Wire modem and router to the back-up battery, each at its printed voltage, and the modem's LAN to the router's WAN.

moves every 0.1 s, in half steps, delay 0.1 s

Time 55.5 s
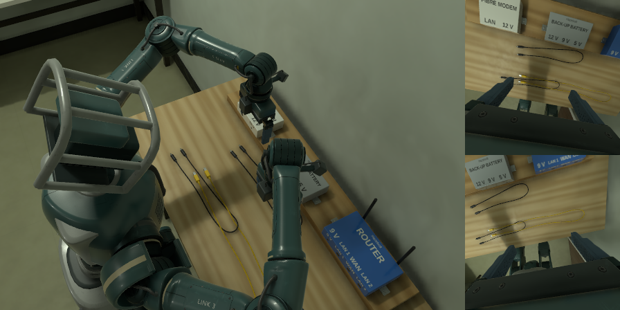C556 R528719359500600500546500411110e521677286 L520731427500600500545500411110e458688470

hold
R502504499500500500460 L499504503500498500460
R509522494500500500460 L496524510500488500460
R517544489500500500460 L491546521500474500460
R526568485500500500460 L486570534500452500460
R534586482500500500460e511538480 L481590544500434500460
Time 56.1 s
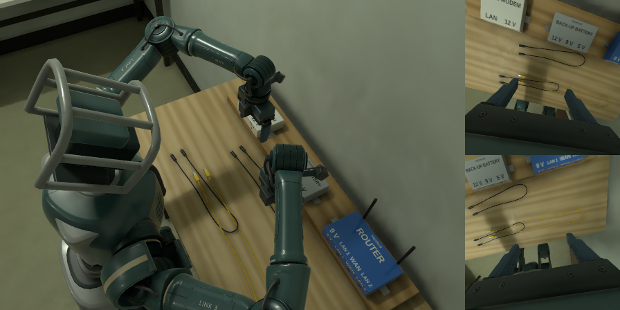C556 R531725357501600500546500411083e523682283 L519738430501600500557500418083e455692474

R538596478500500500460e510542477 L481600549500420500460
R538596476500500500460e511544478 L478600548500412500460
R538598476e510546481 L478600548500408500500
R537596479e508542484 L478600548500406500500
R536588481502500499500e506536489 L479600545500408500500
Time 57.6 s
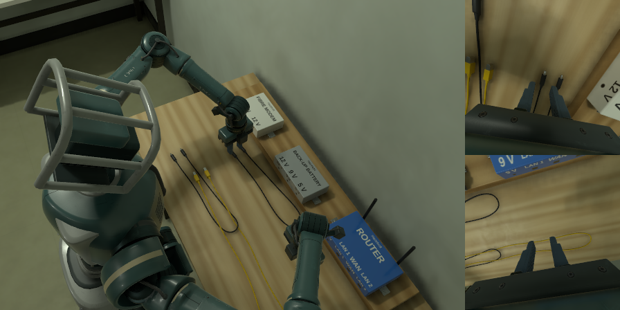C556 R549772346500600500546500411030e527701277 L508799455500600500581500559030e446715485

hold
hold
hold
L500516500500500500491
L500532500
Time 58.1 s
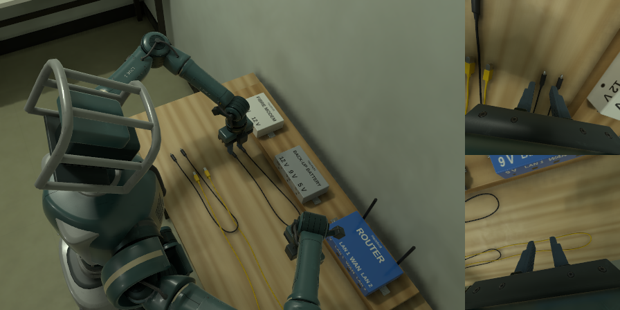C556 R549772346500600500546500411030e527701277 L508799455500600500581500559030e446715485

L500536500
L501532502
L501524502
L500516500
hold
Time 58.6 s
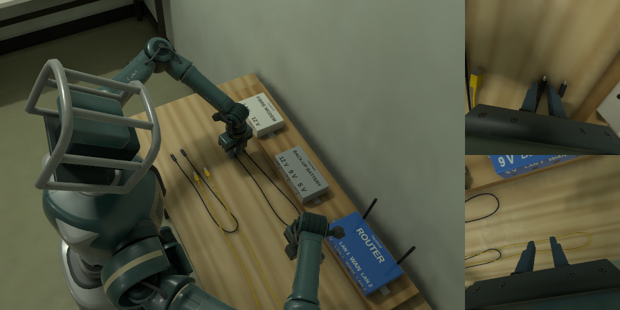C556 R549772346500600500546500411030e527701277 L508808455500600500581500559021e447719485

L500502500
L500500500500500500479
hold
hold
hold
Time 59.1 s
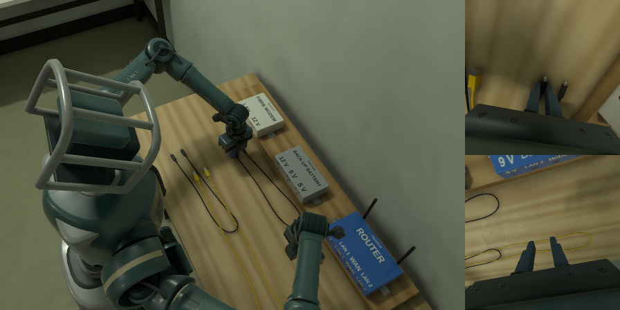C556 R549772346500600500546500411030e527701277 L508808455500600500581500559011e447719485

hold
hold
L500472500500504500500
L502444499500514500500
L510434494500550500500
L518442486500586500500
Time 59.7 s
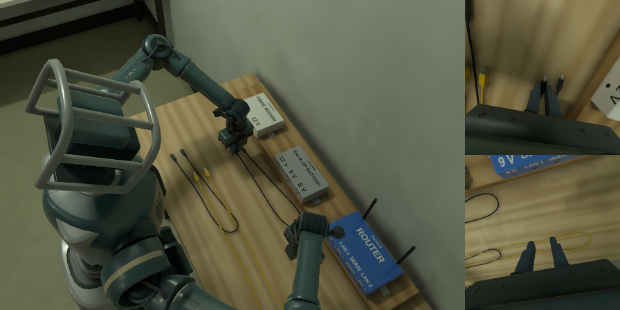C556 R549772346500600500546500411030e527701277 L509799454500600500590500543010e446715485

L528456480500600500500
L535468475500604500500
L541480473501604502500
L543488472500604500500
L544494469500600500500e542500470
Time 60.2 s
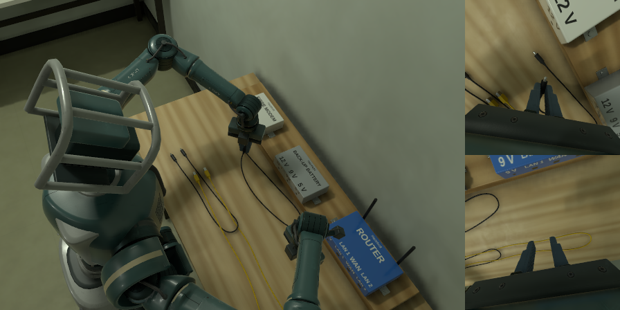C556 R550772346500600500546500411030e527701277 L519790448500600500587500451010e454714480

L545496469500594500500
L547498468500570500500
L545502469500544500500
L537502474500520500500
L525500481
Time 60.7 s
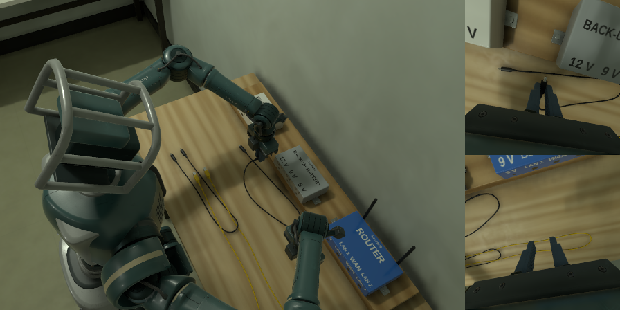C556 R550772346500600500546500411030e527701277 L530790440500600500548500412010e463715472

L511500491
L504500498499500498500
hold
hold
hold
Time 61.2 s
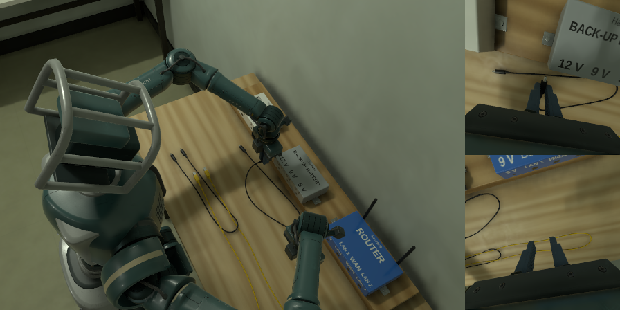C556 R549772346500600500546500411030e527701277 L532790438501600500547500412010e466716470

L509512485501502502500
L517526474
L521530468
L521524472
L517516484499502498500
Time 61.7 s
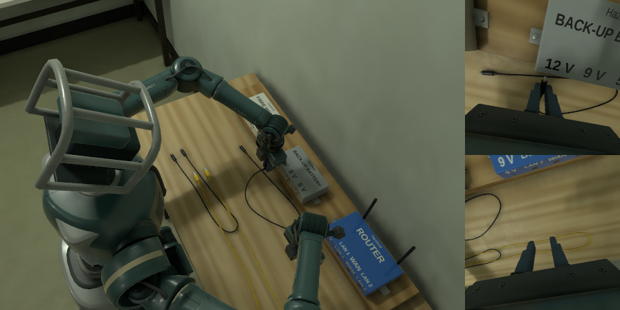C556 R550772346500600500546500411030e527701277 L536795432500600500546500411010e470719465

L516510496
L513504501
L510500503
L509498505
L509500505
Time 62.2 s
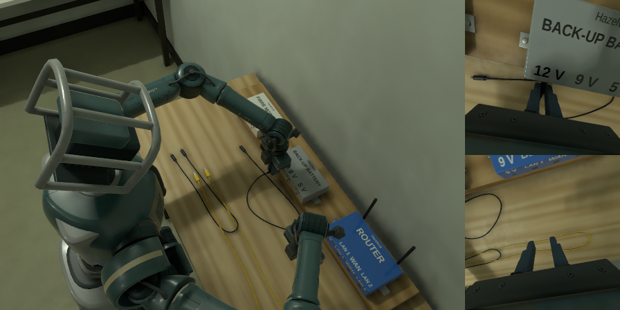C556 R549772346500600500546500411030e527701277 L539797432500600500545500411010e473721461

L514500507502500499500
L516500508503500497500
hold
L512500508
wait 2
L516500508
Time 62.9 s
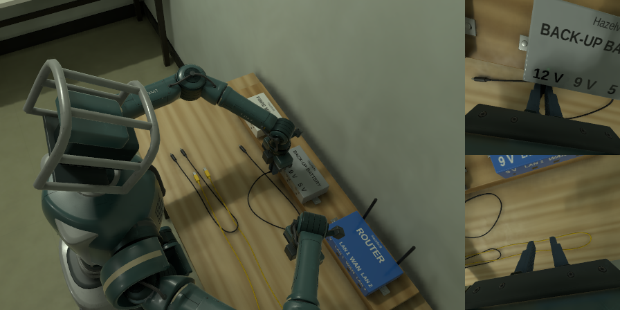C556 R549772346500600500546500411030e527701277 L540797432499600500545500411010e474722460

L520500511
L522500512
L522500512503500492500
hold
hold
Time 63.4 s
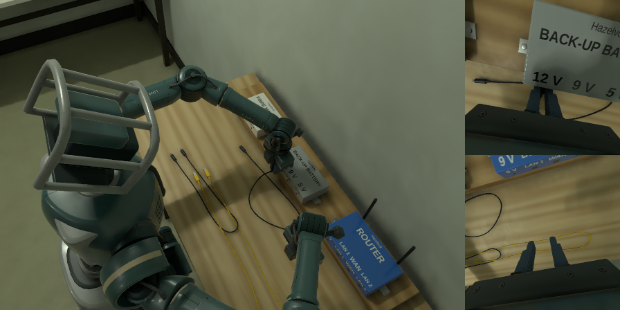C556 R549772346500600500546500411030e527701277 L541797433499600501545501411010e474722459

hold
L511500506500500496500
L503500503499500498500
L500500500
L497500499
hold
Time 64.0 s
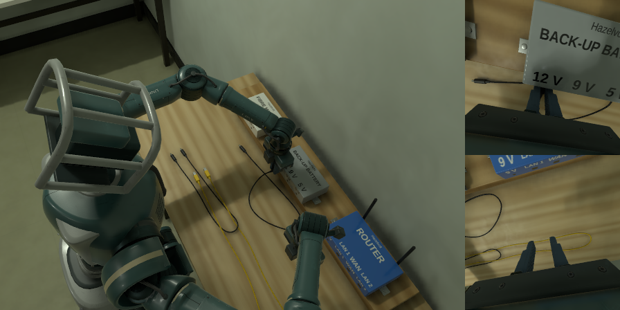C556 R550772346500600500546500411030e527701277 L541797433500600500545500411010e474722460

hold
L497500499500500500517
hold
hold
L497500499
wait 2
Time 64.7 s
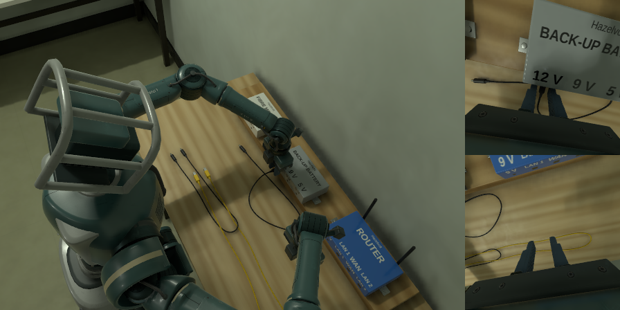C556 R549772346500600500546500411030e527701277 L541797432500600500545500411026e474722460

L500496500
L495472498
L484448498500492500500
L461452516500460500500
L440470538500424500503e455462555
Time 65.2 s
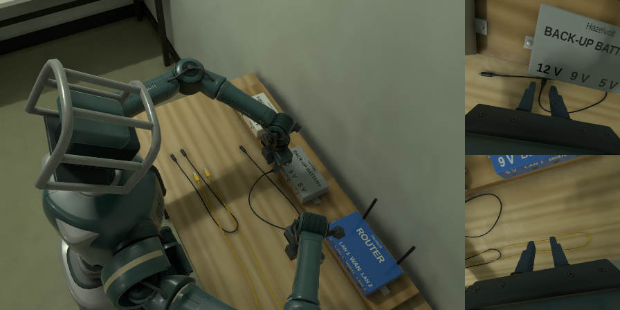C556 R550772346500600500546500411030e527701277 L538790432501600500551500414027e472718462

L439490553500404500500
L448500562498394501500
L455508564498392501500
L459510564500394500500
L460518562500400500500
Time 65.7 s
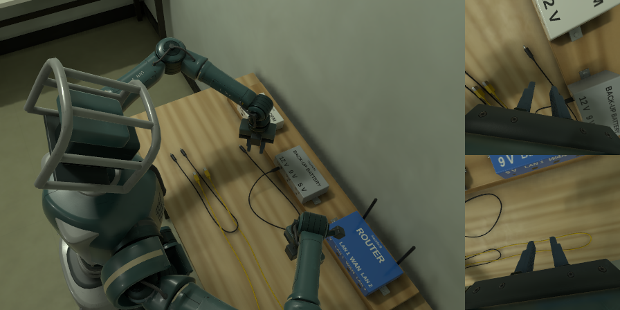C556 R549772346500600500546500411030e527700277 L523789450500600500600500500030e456712479

L463526558500408500500
L471538546501424502500e474508517
L481546532501444502500
L492540516500468500500
L498530505
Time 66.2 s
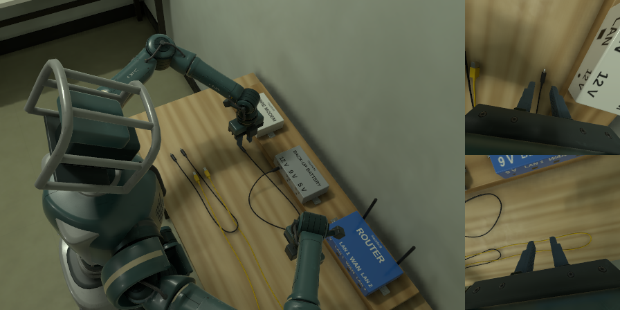C556 R549772346500600500546500411030e527701277 L516798461500600500582500558030e450715483

L500516500
hold
hold
L499500498
hold
L500500500
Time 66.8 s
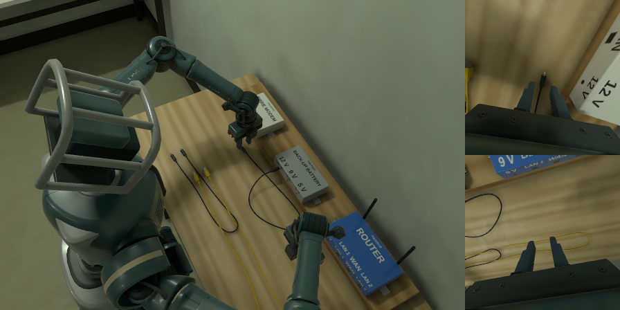C556 R549772346500600500546500411030e527701277 L516800461500600500581500558030e450717483

hold
hold
L501514502500500500490
L501528502
L500534500
L500530500
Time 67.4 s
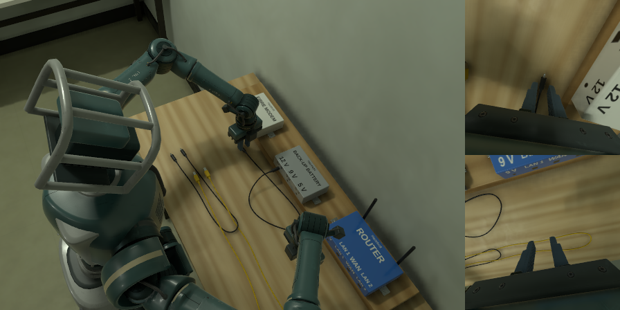C556 R549772346500600500546500411030e527701277 L516804461500600500582500558020e451718483

L500520500
L500512500
L500506500
hold
hold
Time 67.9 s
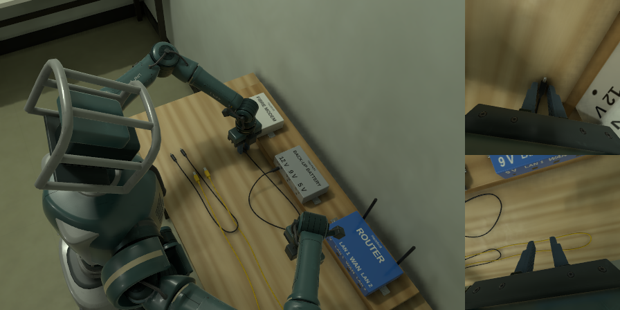C556 R549772346500600500546500411030e527701277 L516809461500600500581500558020e451721482

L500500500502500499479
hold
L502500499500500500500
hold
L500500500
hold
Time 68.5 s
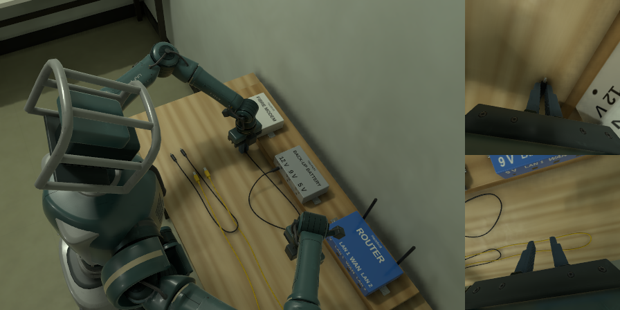C556 R549772346500600500546500411030e527701277 L516809461500600500581500558010e452721482

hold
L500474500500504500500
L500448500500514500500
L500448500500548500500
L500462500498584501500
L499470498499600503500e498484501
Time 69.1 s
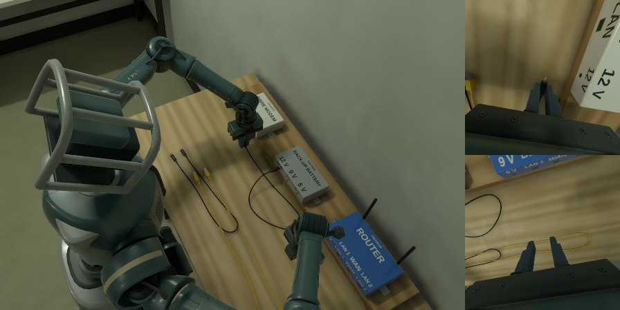C556 R549772346500600500546500411030e527701277 L516800461500600500594500535011e450717483

L499472498501606502500e498484501
L498472496500606500500e494486502
L498474494500604500500
L494478491500600500500
L497480486498594501500
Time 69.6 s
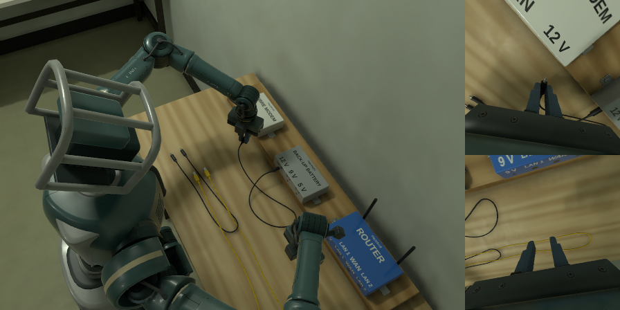C556 R549772346500600500546500411030e527701277 L516791459501600501576500435011e448713484

L512490487499570503500
L528502489501544502500
L532506493500522500500
L528504499
L516502502
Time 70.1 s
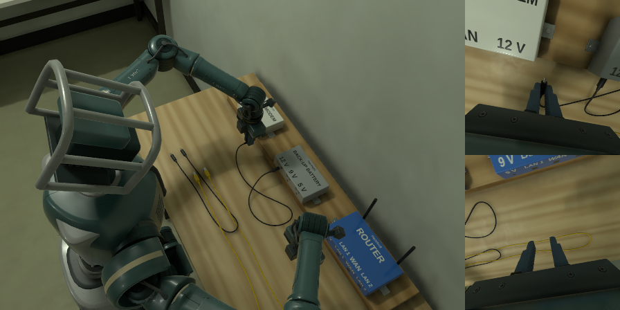C556 R550772346500600500546500411030e527701277 L521791457500600500546500411011e452714482

hold
hold
hold
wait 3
L490508519
L483514537499502503500
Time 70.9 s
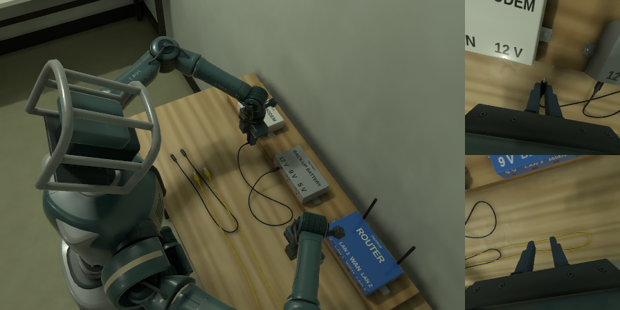C556 R549772346500600500546500411030e527701277 L522791458500600500546500411011e453715481

L478520546497502503500
L477520548497500503500e477502514
L478518546499500503500e483502511
L485514538499502503500
L494512528
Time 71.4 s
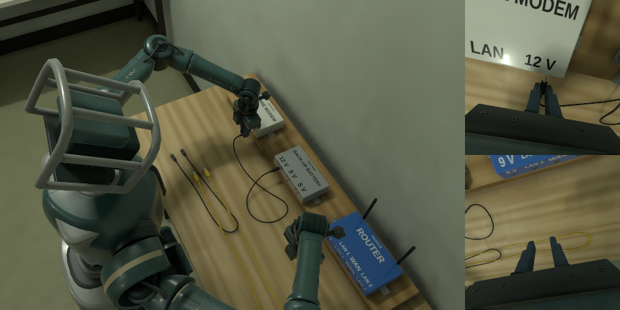C556 R549772346500600500546500411030e527701277 L516796470497600498545500411011e448716484

L503506518
L508502510
L509500507
L510500504
L510500504
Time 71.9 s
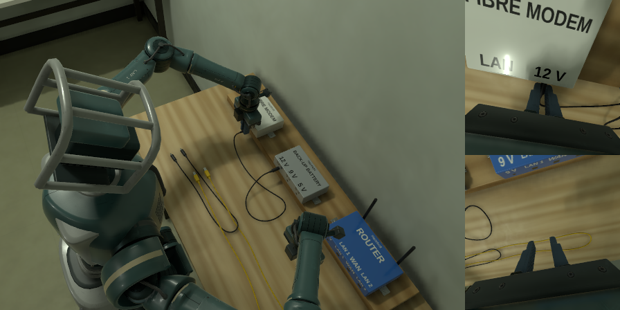C556 R549772346500600500546500411030e527701277 L518797474496600498545500411011e449718484

L511500506502500499500
L514498507503500497500
L515498509
hold
L511500506
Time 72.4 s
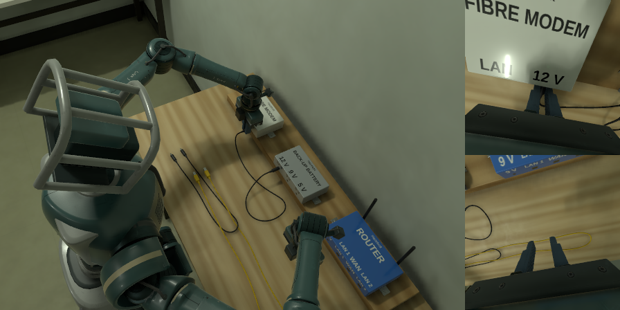C556 R549772346500600500546500411030e527701277 L519797474496600498545500411011e450718483

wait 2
L515500509
L517500510
L520500511
L522500512503498492500
hold
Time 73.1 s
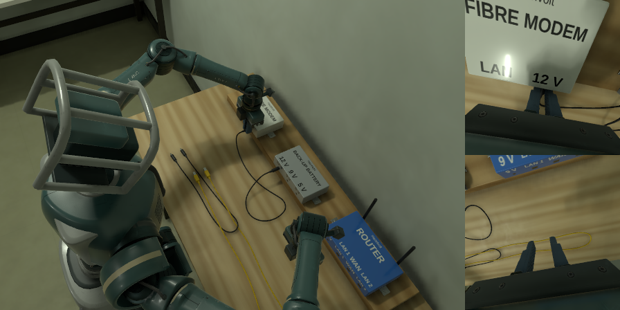C556 R549772346500600500546500411030e527701277 L520797475496600498545500411011e451719482

hold
hold
L509500505500500496500
L503500503501500497500
L500500500
L498500501
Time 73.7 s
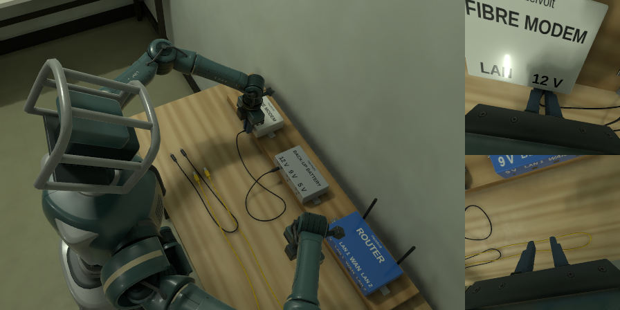C556 R549772346500600500546500411030e527701277 L520797475496600498545500411010e451719483

L497500499500500500500
hold
hold
L497500499500500500517
hold
hold
